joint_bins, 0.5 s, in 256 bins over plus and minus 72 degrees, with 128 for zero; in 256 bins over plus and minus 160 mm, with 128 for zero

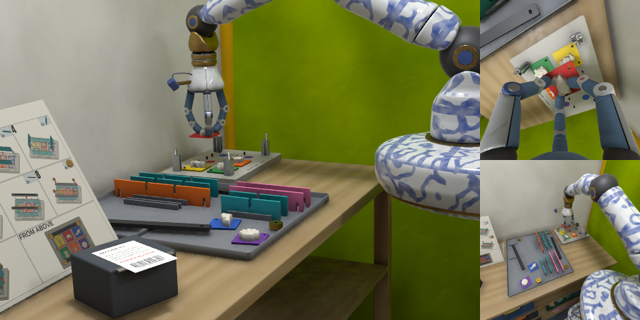R joints -5 56 -14 58 13 68 49, 661 -21 916, -1 1 -100, 55 -84 -2, 30, tips 0 -24 146, 19 11 146, -19 11 146. Torso joints 538. Base. Camera -255 1605 1286, 44 -86 -24, -89 -45 -4

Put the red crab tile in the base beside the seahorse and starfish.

137 143 128 112 129 129 124 27 128 128 128 128 128 128 128 128 128 128 128 128 128
